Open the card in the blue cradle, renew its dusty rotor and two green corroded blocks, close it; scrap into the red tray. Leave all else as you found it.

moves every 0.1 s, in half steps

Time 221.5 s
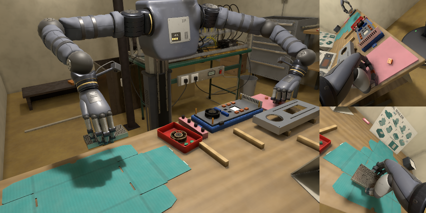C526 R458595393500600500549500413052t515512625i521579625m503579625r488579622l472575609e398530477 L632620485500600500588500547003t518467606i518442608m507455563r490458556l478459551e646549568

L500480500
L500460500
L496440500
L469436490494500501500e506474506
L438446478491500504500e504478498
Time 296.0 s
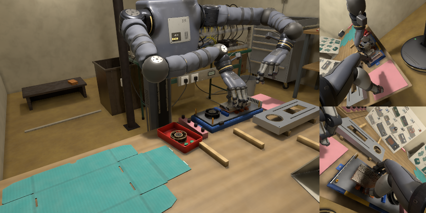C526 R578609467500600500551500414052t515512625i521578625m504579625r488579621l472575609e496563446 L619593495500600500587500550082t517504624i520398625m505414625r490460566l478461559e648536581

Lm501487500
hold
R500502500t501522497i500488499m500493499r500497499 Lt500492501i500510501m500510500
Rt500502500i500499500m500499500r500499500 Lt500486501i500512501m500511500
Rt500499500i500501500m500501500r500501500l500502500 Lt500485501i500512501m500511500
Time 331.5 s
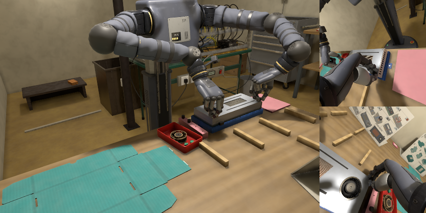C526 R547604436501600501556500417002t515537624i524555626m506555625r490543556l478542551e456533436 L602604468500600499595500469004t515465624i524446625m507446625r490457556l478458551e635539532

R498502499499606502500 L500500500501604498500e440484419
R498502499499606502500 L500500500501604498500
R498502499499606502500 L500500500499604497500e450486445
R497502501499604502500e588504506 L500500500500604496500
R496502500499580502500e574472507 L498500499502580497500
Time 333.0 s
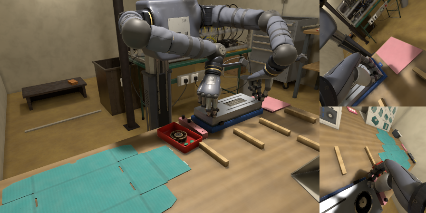C526 R546603436500600500464500407009t515533625i524558626m506557625r490543556l478542551e483530436 L601603468500600500529500404010t516468624i524442626m507444625r490457556l478458551e621534515

R500498500500400500500i499507499r500497503l500500503 L500498500500400500500t499503500i500492500r500500504l501503503
R499500502501394498500t500497500i499504500r500498506l500499503 L502500501500394500500i499495500m500494500r500501504l500502504
R501500503501394498500r500499504l501498506 L501500503500394500500r500503504l501502506e559508568
R502498501501394498500 L500500500499394502500r500502504
R500498500499396497500r500500502l500500503e416482513 L500500500499398502500r500502504l501500504e555496582
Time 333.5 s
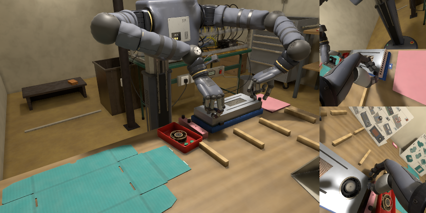C526 R546603436499600501555501417020t515529624i524564625m506564625r490541561l479539557e459525436 L601603468501600500595500470021t515471624i524435626m507435626r490460562l478461557e635537531

R500498500499402497500r500500502l500500502 L502498501499404502500r500500502
R500498500501412498500r500500502 L501498503499412502500r500500502
R500498500501432498500r500500502e489464507 L499500502497432501500r500500502l500500501e527484555
R501498498501450498500r500500502 L500500500497450501500r500500502
R501500498501456498500r500500502 L500500500500456500500
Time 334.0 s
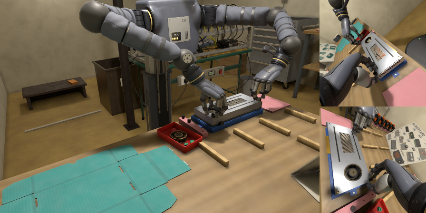C526 R546603436500600500598501478020t515529624i524564625m506564625r490540565l478539559e452517438 L602602468500600500590500544021t515471625i523435626m507435626r490460566l478461559e643533548

R501500498501456498500 L500500500500458500500
R501498498498456499500e498508499 L500500500500456500500
R501498498500454500500e492518497 L500500500500454500500e505462518
R497500501500450500500e489554495 L499500502500452500500
R500500500500448500500 L500500500500450500500
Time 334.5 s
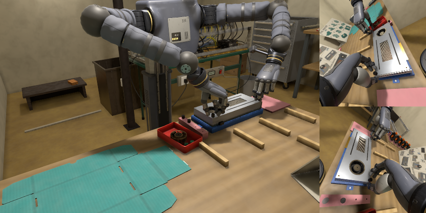C526 R547602436500600500599500517020t515529624i524564625m506564625r490540566l478539559e452520437 L602602468500600500567500574021t515471625i523435626m507435626r490460566l478461560e645526553

R497502501500448500500 L500500500500450500500
R502498501501450498500 L499498502500450500500e495462497
R502498501501450498500 L498500503500450500500e501494506
R502500501500450500500 L499500502500450500500e505524508
R500500500500450500500 L501500498500450500500
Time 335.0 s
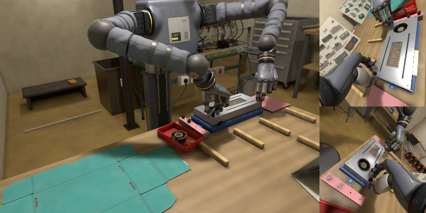C526 R546602436500600501577500564020t515529624i524564625m506564625r490540566l478539559e456530436 L601602468500600500522500598021t515471625i523435626m507435626r490460566l478461560e645521554

R500500500500440500500 L502500497500438500500
R500502500498426499500 L501500498500424500500
R500502500498414499500e579508495 L499498497500414500500
R500500500500404500500 L499500497498404499500
R501498498499398502500e598500506 L500500500498396499500e470522424
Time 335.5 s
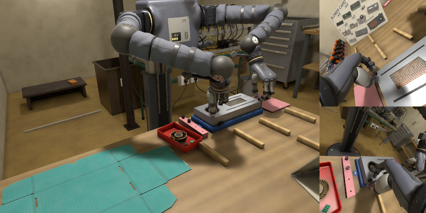C526 R546602436500600501511499599020t515529624i524564625m506564625r490540566l478539559e474534435 L602602468500600500447500585021t515471625i523435626m507435626r490460566l478461560e643530547

R500502500499394502500 L500500500500394500500
R500500500500394500500e587494515 L498500499500392500500e453520413
R498500499499394502500 L497502501503392499500
R499500497497404501500 L499502502503404499500e451520431
R500506500497430501500e534492510 L499508502503432499500e465506454
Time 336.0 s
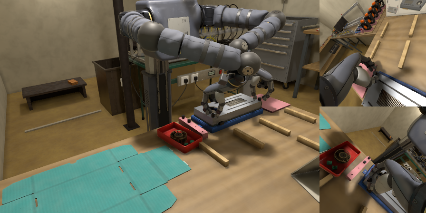C526 R547603436500600501427500568020t515529624i524564625m506564625r490540566l478539559e495533439 L602603468500600499400500509021t515471625i523435626m507435626r490460566l478461560e632536527

R499508502499458502500 L499508502501460498500e478494472
L497504501500482500500e488494485
R500502500500496500500
L500500500502500501500
hold
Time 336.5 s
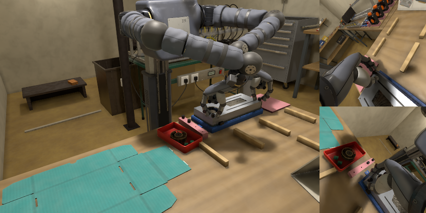C526 R546604436499600501419499559020t515529624i524564625m506564625r490540566l478539559e497533439 L602604468500600500400500496021t515471625i523435626m507435626r490460566l478461560e629535523

hold
Rt500504500i500496500m501495500 Lt500494500i500506500m500506500
hold
Rt500504500i500495500m500495500 Li500506500m500506500
Rt499504500i500495500m500494500 Lt500495500i500506500m500506500
Rt499499500i500495500m500495500 Lt500495500i500506500m500506500
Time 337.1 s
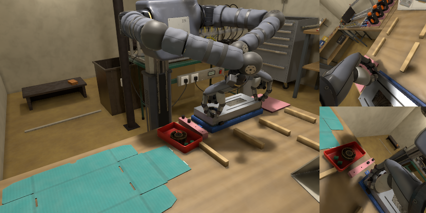C526 R546604436500600500419499559011t515533624i524559625m506558626r490540566l478539559e497533439 L602604468500600500400500496008t515465625i524442626m507442626r490460566l478461560e629535523

Ri500495500m500494500 Lt500499500i500507500m500501500
Ri500495500m500494500 Lt501495498i499503498m499503498
Ri500495500m500499499 Lt501490496i499504497m499505496r500500498l501500498
Rt500504499i500499499m500498498 Lt501487495i498505496m499507496r500500497
Rt501508498i499498498m499496497r500500498l501500499 Lt501491497i499505498m500505498l501500497
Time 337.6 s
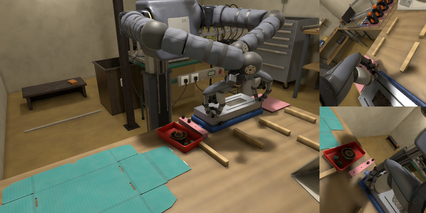C526 R546604436499600500419499559007t515531624i524553626m507554626r490540566l478539559e497533439 L601604468500600500400500496004t515463624i524444625m506444625r490460564l479461558e629535523

Rt501510498i499497498m499495498r500500497l501500497 Lr500500497
Lr500500497l501500497
R500500500498516499500i499496499m500495498r500500497 L500498500500516500500r500500497
R499500502498556499500r500500497l500500498e479504492 L500498500500554500500
R497500501500590500500i499495498l500500498 L500500500498588499500r500499497l500500498
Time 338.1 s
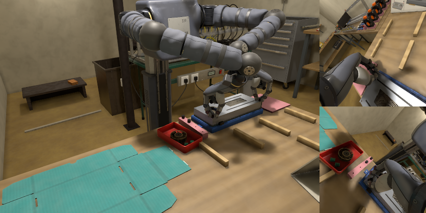C526 R547604436500600500425500567004t515534624i524554625m506553625r490540562l479539556e495533439 L602604468500600501400500506004t515463624i524445626m506444625r490460561l479461555e631533526

R498500499502602501500t501509497r500500497l500501498 L500500500498602499500
R498500499500602500500t501510497i498495498m499494497l501501498e425506483 L500498500500602500500e547472572
R498500499500602500500t502512496i498495498m499493497r500501497l500501498 L500498500500602500500t499489497i498505498r500499498l500499498
R497498501500604500500l500501498e405496489 L500498500500604500500t499488496i498506498m500505498e537480580
R497500501501604498500t502511497i499494498 L500500500500604500500
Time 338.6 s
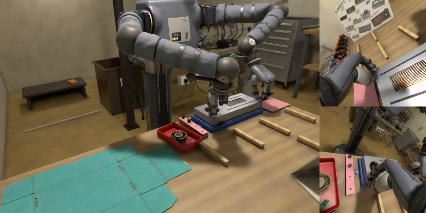C526 R547604436499600500519501598004t514535624i523554625m506553625r490541558l479541552e475534435 L602604468501600500455500589004t516464624i524445625m506444625r490459557l479460552e642527545

R497500501501598498500r499501499l500501498e407488500 L500500500499596502500r499499499l500499499e518468554
R497498501501580498500 L499500502501578503500
R497500501500566500500 L497500501502564501500e494452501
R497500501500560500500m500493496r500501499 L497500501500560500500m499506497r500498499l500499500
R497500501500552500500 L497500501499552502500
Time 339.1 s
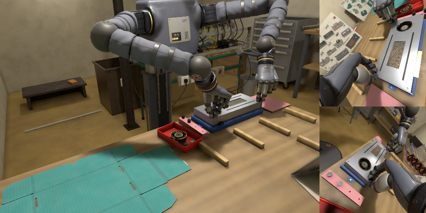C526 R547604435499600500580500560003t514535624i524554625m506553625r490542557l478542551e457531436 L602604468500600501526499597004t515463624i523445626m506444626r490458556l478459551e643516551

R496500502500544500500e472476506 L498498499499544502500t500490497e494484491
R496500502500540500500 L499498497500540500500t500489496e507526507
R496500502500540500500 L498498499500540500500t500490497i499505498m500504498e515558517
R498500503500540500500 L499498502500540500500t499489496
R498500503499540502500 L499498502500542500500t499487496m500505498
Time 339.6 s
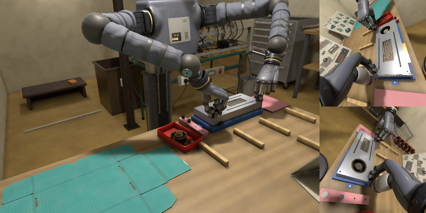C526 R547604435500600501597500524003t514535624i524554625m506553625r490542556l478542551e452524437 L602604468500600500560500580004t515464624i523445625m506444625r490457556l478458551e645522552

R496500502499542502500 L497498501498544499500t499492497i499504498m500503498
R496500502500544500500 L497498501497544501500
R496500502500542500500e505468503 L497498501500544500500
R495502504500544500500e490504501 L498498499500546500500
R495502504499550502500 L497498501500552500500
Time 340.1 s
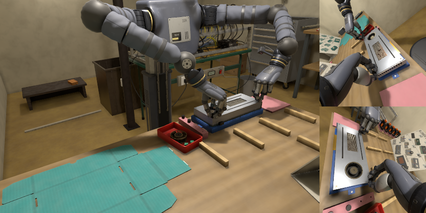C526 R547604435500600501599500484003t514535624i524554625m506553625r490542556l478542551e452517438 L602604468500600500587500549004t515464624i523445625m506444625r490457556l478458551e644531549

R495500504499558502500 L497498501500558500500
R498502503500562500500 L497498501500562500500t500489497m500504499
R498502503500574500500 L497498501499572497500t500488496i499505498m500505498e471508441
R496500502499590502500 L497498501499590497500t500487496
R498502503499600502500 L497500501501600498500e449504416
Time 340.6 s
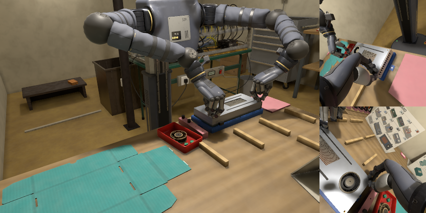C526 R547604435500600501569501427003t515535624i524554625m506553625r490542556l478542551e455526436 L602604468500600499599500485004t515464624i523446625m506444625r490457556l478458551e637536535

R498500503499604502500e584526487 L497500501501602498500
R498500503499604502500 L497498501501604498500i499504499
R498500503499604502500e594520498 L497498501501606498500
R498500503499604502500 L496498502501604498500
R498500503499602502500e585524509 L496498502499604497500e459486460
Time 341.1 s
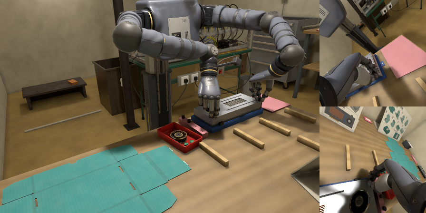C526 R547604435501600501479501402003t515535624i524554625m506553625r490542556l478542551e478533435 L602604468499600500545500410004t515464624i523446625m506445625r490457556l478458551e623536517

R498500503499576502500e563508509 L497498501499578497500
R498500503499534502500 L497498501502536497500
hold
Rt501506498i498495498m500495498r500501500 Lt498487495i499505498
Rt501507498
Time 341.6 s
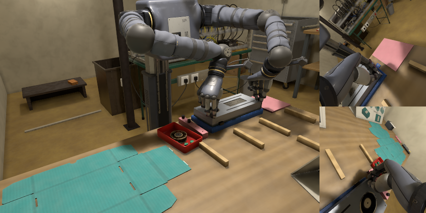C526 R547604435501600500447500415004t515535624i524554625m506553625r490543556l478542551e485534436 L602604468499600501511501401004t516464624i523445625m506445625r490457556l478458551e619534513

R499498502t500504499i499498499m500498499 Lt499494498i500502499m500502499
Rt500501500i501500500m499500500r500499500 L498496503498498499500t500501500i500499500m500499500
R499496502500490500500t500499500i501501500m500502500 L498494503498490499500t500502500i500498500m500498500
R499492502500476500500t500497500i500503500m500503500 L499492502498476499500t500502500i500497500m500497500
R499492502500448500500t500496500i500504500m500504500 L500494500499448497500t500503500i500496500m500496500
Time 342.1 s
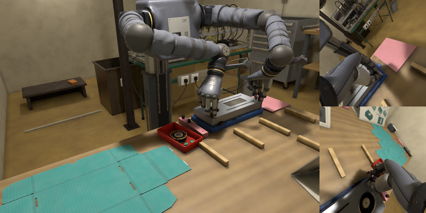C526 R547603435501600500455500411008t515533624i525556626m506555625r490542556l478542551e484533436 L601603468499600500519500402009t516467624i524443625m506443625r490457556l478458551e620534514

R499496502500418500500t500494500i500508500m500509500r500499502l500499502e440472493 L502496501499418497500t500505500i500493500m500494500r500502502l500501502e531504529
R500498500500400500500t500497500i500507500r500499504l500499503 L502500501500400500500m500494500r500501504
R500498500500396500500t500499500l501498506e407476498 L502500501500394500500t499502500r500502507l501502505e554504560
R499500502501394498500i499501500r500499506l500499504 L502500501500394500500l501501503
R499500502501394498500e406478509 L502498501498394499500r500500504l501502504e560496581
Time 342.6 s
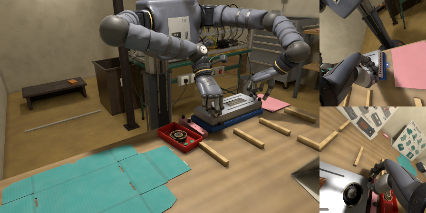C526 R547603436500600500541501409020t515529624i524565626m506564625r490541561l478540556e463527435 L602602468500600501588500453021t515471624i524436625m506436625r490459562l478460555e632536527

R500498500501398498500r500499504l500500502 L502500501498398499500t500499500r500500502l501502503
R500498500501404498500e446466513 L502500501499402502500r500500502e546488581
R500500500501416498500r500500502e475454510 L502502501499414502500l500500502
R501498498501436498500l500500502 L500500500497434501500r500500502
R502498497501450498500 L500498500497450501500r500501501
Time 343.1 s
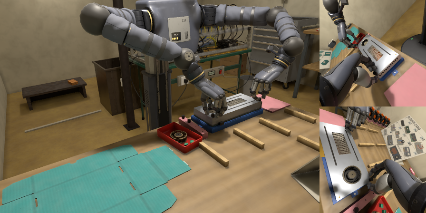C526 R546603436499600500593501463020t515529624i524564626m506564625r490540565l478540558e452518438 L602602468500600501596500528020t515471624i524436625m506436625r490459565l479462559e643532546

R501500498501456498500 L500500500500456500500r500501501
R499498497500458500500l501499501e509488501 L500500500500458500500
R499498497500456500500 L499500502500456500500
R500500500500454500500 L499500502500454500500e504464517
R500500500501450498500 L500500500498452499500
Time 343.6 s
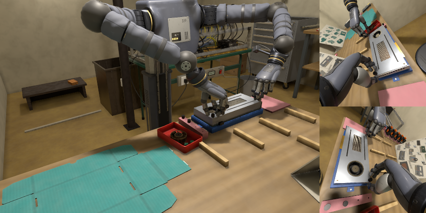C526 R547602435499600500600501508020t515529624i524564626m506564625r490540566l479539560e453518438 L602602468500600500573500569020t515471624i524436625m506436625r490460566l479461559e645527552

R499500502501450498500 L500500500498452499500e494440498
R499500502498450499500 L500498500500452500500
R499500502498452499500 L500498500502452501500e491454492
R502500501501454498500 L499500502502454501500e501494506
R502498501500454500500 L499502502500454500500e509524513
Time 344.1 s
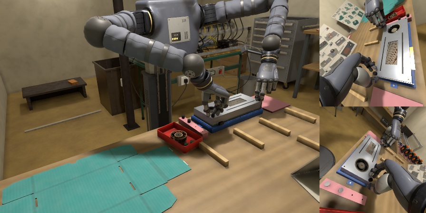C526 R546602436500600500586500551020t515529624i524564626m506564625r490540566l479539560e454529436 L601602468500600500536500593020t515471624i524436625m506436625r490460566l479461559e644516552

R500500500500454500500 L500502500500454500500
R500500500500446500500 L501500498500446500500
R500502500500430500500 L501500498500430500500
R500500500500416500500 L501498498498416499500
R501500498498406499500e591502498 L501498498498404499500e483528449
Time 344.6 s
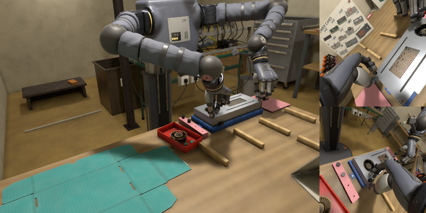C526 R546602436500600500543500590020t515529624i524564626m506564625r490540566l479539560e467534435 L602603468500600500479500598020t515471624i524436625m506436625r490460566l479461559e644525551

R501500498497398501500 L501500498500396500500e470520424
R500500500499396502500 L498500499500394500500
R498500499499394502500e589498514 L498500499500394500500e456518413
R498500499499394502500 L498500499501394498500
R500500500497398501500e563484516 L499500502503398499500
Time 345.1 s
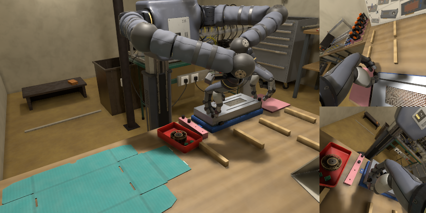C526 R547602436500600500450500586020t515529624i524564626m506564625r490540566l479539560e491534438 L602602467500600499407500537020t515471624i524436625m506436625r490460566l479461559e635531531

R500506500497422501500 L498506503503422499500
R500508500499450502500 L497510501503450499500e472508466
R498508499500476500500 L497508501502476501500e484496480
R498502499 Le496496495
L500498500500500500500
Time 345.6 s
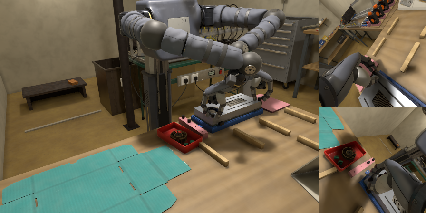C526 R547604436500600500419500558020t515529624i524564626m506564625r490540566l479539560e497532439 L602604468500600500400500496020t515471624i524436625m506436625r490460566l479461559e629534523

hold
hold
hold
Rt500505500i500494500m500495500 Lt500495500i500504500m500504500
hold
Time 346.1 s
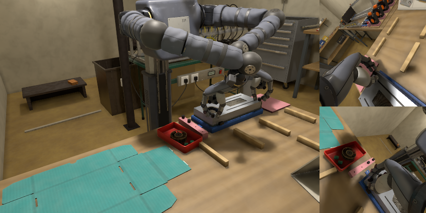C526 R546604436500600500419500559015t515531624i524561626m506562626r490540566l479539560e497532439 L602604468500600500400500496016t515468625i524438625m506437625r490460566l479461559e629534523

Rt500505500i500494500m500495500 L499500502t500495500i500505500m500504500
Rt500505500i500494500m500494500 Lt500495500i500505500m500504500
Rt500499500i500494500m500495500 Lt500495500i500505500m500504500
Rt500499500i500494500m500494500 L500500500t500500499i500505500m500504500
Rt500502499i500498499 Lt500501499i499500500m500504500
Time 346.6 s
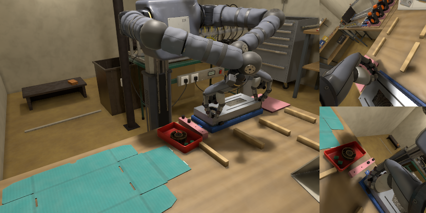C526 R546604436500600500419500559007t515532625i524554626m506554626r490540566l479539560e497532439 L601604468500600500400500496007t515465625i524443626m506443625r490460566l479461559e629534523

Rt501509498i499497498m500498498l500500499 Lm500504500
Rt501514496i499496497m500497497r500500497l500500498 Lt500499500i499502499m500499500
Rt501514496i498494498l501500497 Lt500494499i500505499m500501499r500500499
Rt501510497i499495498r500500497 Lt501490497i499507498m500503498r500500497l501499498
R499498502i498494498r500500497l501501497
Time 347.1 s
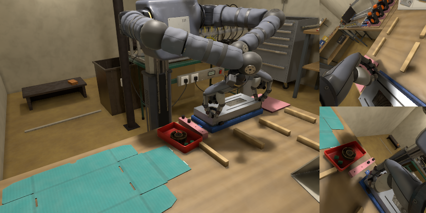C526 R547604436500600500419501559004t515535624i524554626m506555625r490540563l479539557e497532439 L602604468500600500400500496005t515465624i524444626m506445625r490460564l479461558e629534523

R499498502500524500500r500500497 L500500500500524500500m500504498r500500497l501499497
R499498502500564500500r500500497l500500498e475506491 L500500500500564500500r500500497
R499498502500592500500t502510497r500500497l500500498 L500498500500592500500l500500498
R499498502500602500500t502511497l500500498 L500498500500602500500t501491498r500500497l500500498
R500498500500604500500t503513496i499493498m499496498r500501498l500501498e424506485 L500498500499602502500e547470579
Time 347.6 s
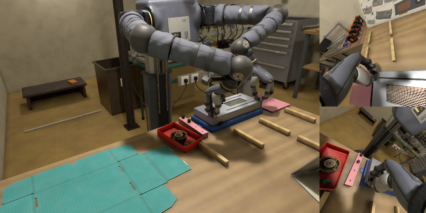C526 R547604436500600499476501597004t514535624i524554626m506554625r491540559l479540553e488535437 L602604468500600501421500561005t515465624i523445625m506445624r490460560l479460555e636530533

R500498500500604500500t503514496m499495498r499501498l500501498 L499498502499602502500t501489497i499506498r500499497l500499498
R499498502501604498500e405494492 L499500502498604499500t501487496l500499498e533474578
R499498502501604498500i498493497m500495498r499501499l500501499 L499500502498604499500i499507498m499504499r500499498l500499498
R499498502501594498500 L497500501500594500500r500499498l500499498
R499498502501576498500e431486504 L497500501501576503500i498508497m500505498e503466521
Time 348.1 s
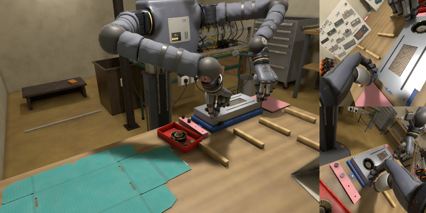C526 R547604435499600500562500578004t514535624i524554626m506554625r490541557l478541551e464534435 L602604468501600501500499600003t515463624i524445626m505445625r490459557l478459552e644522551

R499498502501562498500r500502499l500501499 L497500501501564503500r499499499e492448497
R499498502500558500500 L497500501499558502500t501491497i498506498m500503498r499499499e481436478
R498498503500550500500 L497500501500548500500t501489496i498507497e480448475
R498498503498540499500 L498498499498540499500m500504498r500499499e494488491
R499498502498536499500 L498498499498538499500t500490497m500503499
